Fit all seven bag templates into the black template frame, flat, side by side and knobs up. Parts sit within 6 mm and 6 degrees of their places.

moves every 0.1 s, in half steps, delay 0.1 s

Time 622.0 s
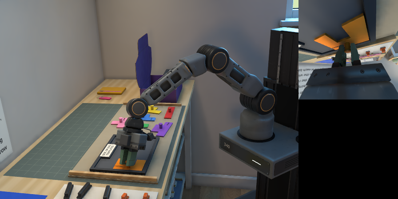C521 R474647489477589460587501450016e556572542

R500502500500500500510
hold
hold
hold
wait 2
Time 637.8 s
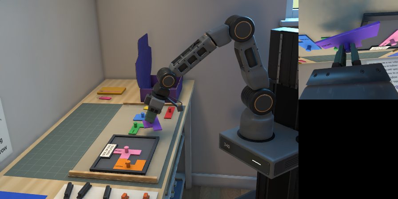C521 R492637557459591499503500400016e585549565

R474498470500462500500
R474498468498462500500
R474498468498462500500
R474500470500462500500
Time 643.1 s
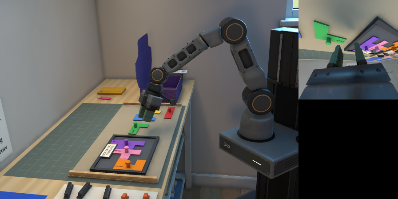C521 R490638565461591485537501407033e583550569

R534500555500538498500
R533500557500538500500
R535500557500536500500
R534500555500536500500
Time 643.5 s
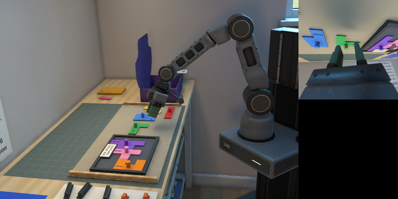C521 R497638577458591496509500400033e590548570

R534502555502538500500
R534502555502536500500
R534502555500536498500
R535502559500538498500
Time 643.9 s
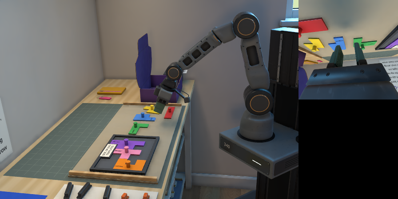C521 R505638589459591508482500402033e595547571

R533502557500538500500
R535504557500536500500
R535506557502536500500
R533510557502538500500
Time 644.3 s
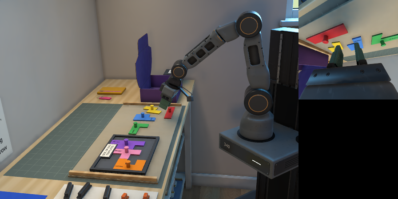C521 R513639602463591518455499411033e598546571

R528514556500536500500
R520516545500528498500
R509516529500518498500
R502510514502508500500
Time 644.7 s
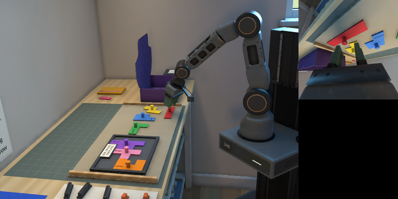C521 R518642612469591526435499424033e596547573

hold
hold
hold
R498508500
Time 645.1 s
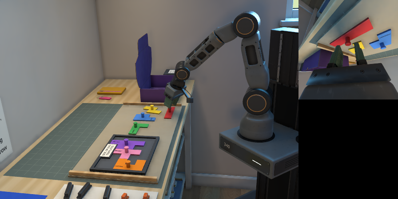C521 R518643614469591527434500425033e595547573

R494518503
R491524508
R492526510500500500477
R493522505
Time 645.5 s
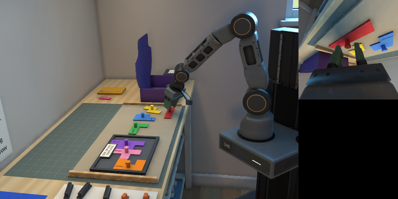C521 R517647615469591527434500425033e591548575

R494514503
hold
hold
R500500500500500500491
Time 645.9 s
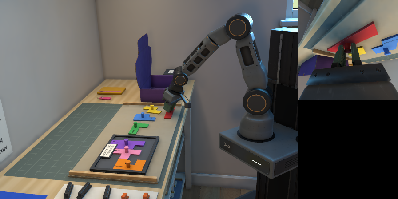C521 R516650615469591527433500425017e589549576

R500500500500500500492
R500500500500500500492
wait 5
R500486500
R497472494500498500500
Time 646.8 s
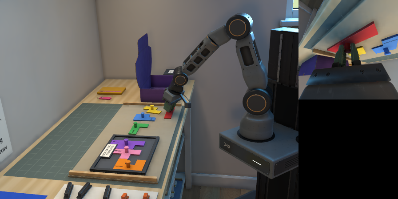C521 R516649615469591527433500425016e590548576

R486460478500486500500
R473456460500474500500
R466464449500468500500
R466478445500466500500
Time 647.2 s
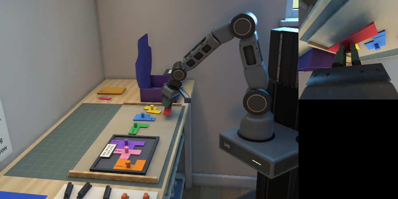C521 R512641609466591524444500417016e594547573

R461484444498464500500
R463490444498464500500
R463492442500462500500
R463494442500464500500
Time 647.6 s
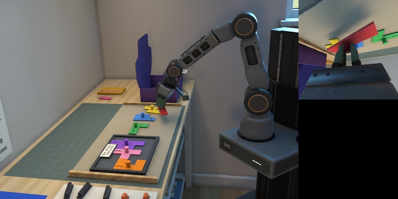C521 R504638597461591513468500405016e592547572

R463496444498464500500
R465498443498464500500
R465500443500464502500
R465500443500464502500
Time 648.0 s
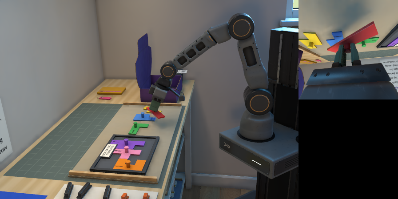C521 R496637584459591502496500400016e587549571

R466500445500466500500
R465500443500464500500
R465502441500464500500
R465500443500464500500
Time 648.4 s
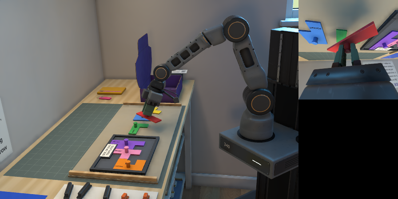C521 R488637572460591491523501403016e581551569

R465502443498464500500
R468504445498464500500
R468506445500464500500
R465508443500464500500
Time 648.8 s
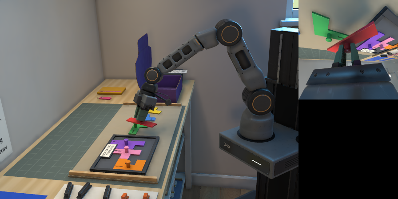C521 R481638559464591480549501413016e573554567

R465512443500466500500
R470516446500466500500
R476522458498472500500
R482524469498480502500
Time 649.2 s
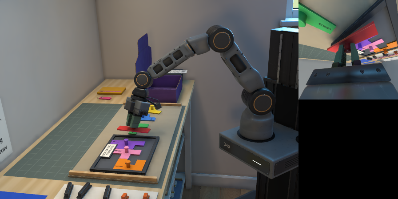C521 R474641547470591472570501428016e564560565

R489520484500490502500
R497516494500496500500
R500508498
R500502500
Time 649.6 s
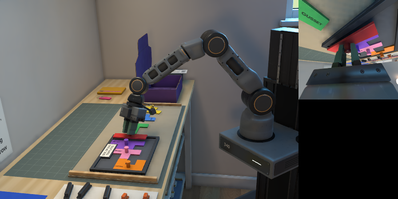C521 R472645544472591470575501434016e561562564

hold
hold
R500502500
R500506500
R500510502
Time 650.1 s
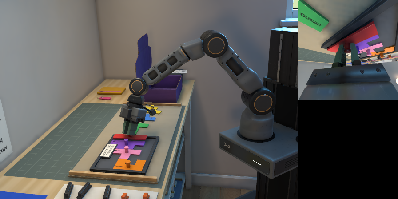C521 R472646543472591470575501433016e561562564

R500510502
R500508500
R498506500
hold
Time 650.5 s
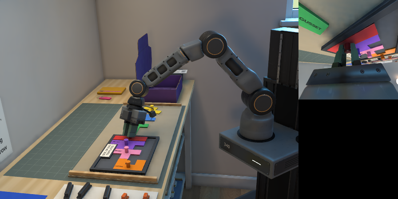C521 R472648544472591470575501433016e560563564

hold
R500500500
hold
R500500500500500500510
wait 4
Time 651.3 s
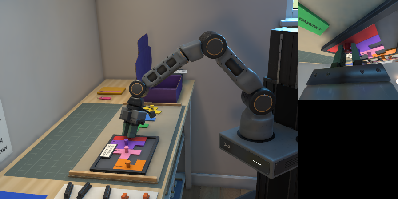C521 R471648544472591470575501433026e560563564

hold
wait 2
R500486500
R501472506500504500500
R509462525500514500500
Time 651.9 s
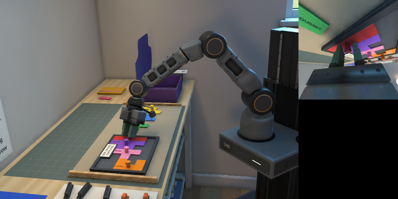C521 R471646544472591470574501433026e561562564

R514460546500524500507
R519468560500532500500
R519482562500536500500
R520492564500536500500
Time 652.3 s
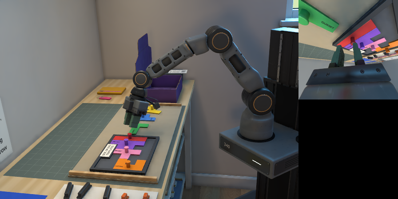C521 R475638554466591476560501420033e569557567

R522496563500536500500
R522498563500534500500
R520500566500536500500
R520500566500536500500
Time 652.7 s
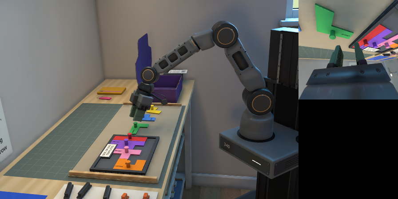C521 R479638568461591485536500407033e574554570

R522500565500536502500
R522500565500536502500
R522500565500536500500
R522500563502534500500
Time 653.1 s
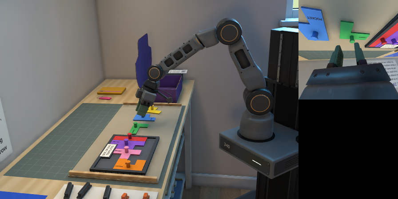C521 R484638583457590496509500400033e579552573

R522502563502536500500
R522500563500536500500
R522502565500534500500
R522502565500536500500
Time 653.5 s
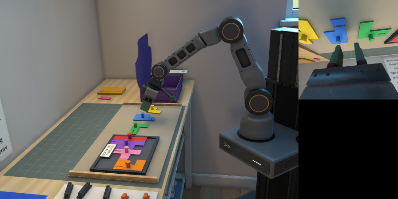C521 R489638597458590508482500402033e581551575

R522504565500536500500
R522504565502536500500
R520506566502536500500
R518510564500536500500
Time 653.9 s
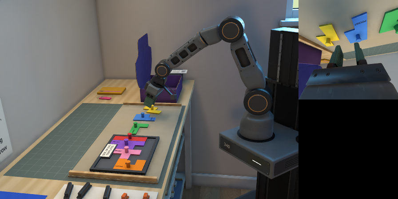C521 R494639611461590519456500410033e581551578

R517514562500534500500
R510516547500526500500
R503516530502516500500
R501510514
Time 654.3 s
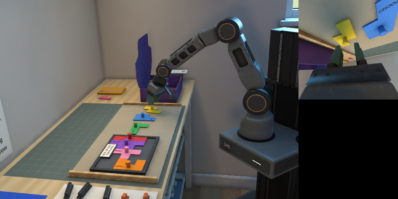C521 R497642623466590527437499422033e579553581

R499504504500502500500
R500500500
hold
hold
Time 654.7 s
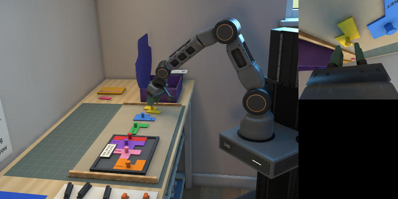C521 R497643624467590528436500423033e578553581

hold
R496508501
R492516503
R491524508
R491526508500500502477
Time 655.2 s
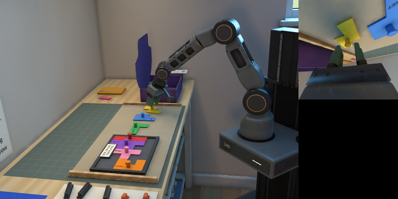C521 R496645625467590528436500423033e576554582

R493522505
R494512503
R498506502
hold
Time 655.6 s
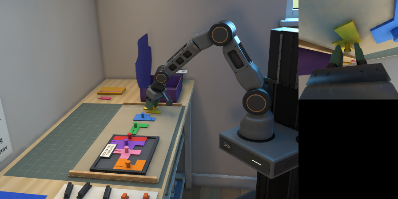C521 R494649626466590528436499423030e574556584

hold
R500498500500500500482
hold
hold
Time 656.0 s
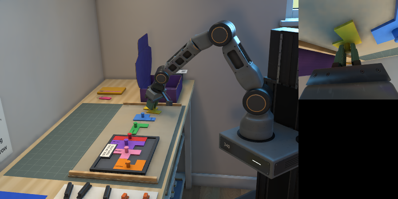C521 R494649626466590528436499423016e574556584

hold
R500486498
R499470492500496500500
R496456466500484498500
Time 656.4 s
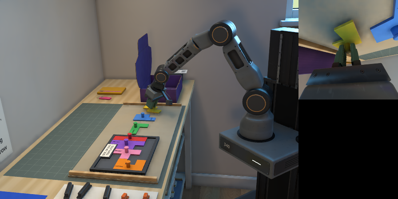C521 R494646626466590527437499423016e575555583

R493452438500474498500
R490462421500468500500
R488478413500464500500
R488488411500462500500
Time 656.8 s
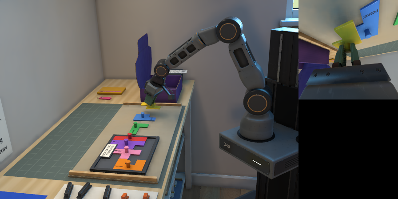C521 R492638610461590519456500410016e581551577

R490492410498460500500
R490494410498460500500
R490496410500462500500
R488500411500464500500
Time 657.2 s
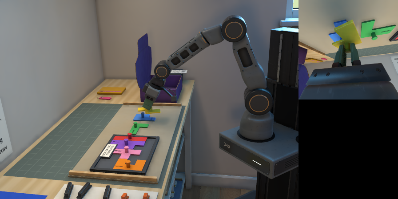C521 R490637590457590507484500401016e583550572

R490500412498462500500
R490500410498462500500
R490500412500462500500
R490500412500462500500
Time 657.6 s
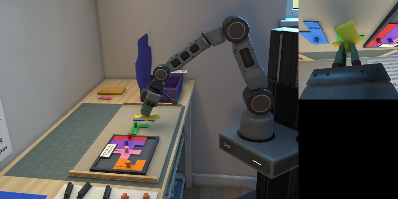C521 R488637570457590495513500401016e582550569

R490500410498462500500
R492500412498462500500
R492500412500462500500
R490500412500464500500
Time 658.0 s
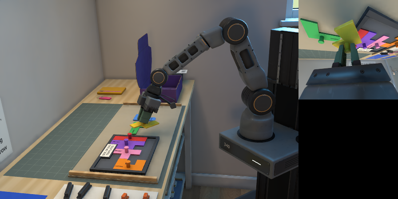C521 R486637550460590482541500409016e579551565

R490500410500462500500
R492500412498462500500
R493502414498464500500
R493506414500462500500
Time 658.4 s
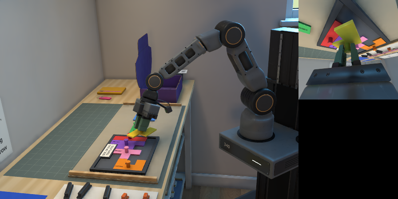C521 R484637531466590472565500424016e574554560

R492508412500462500500
R493512414498464500500
R493518418498464500500
R494524434500472500500
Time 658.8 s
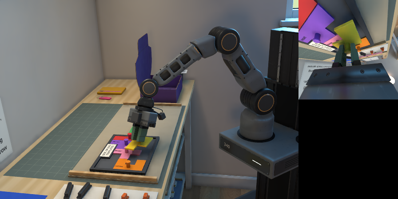C521 R482640511476590463584500446016e567559553

R496526456500482500500
R500522478498490500500
R499516492498496500500
R500508500500498500500
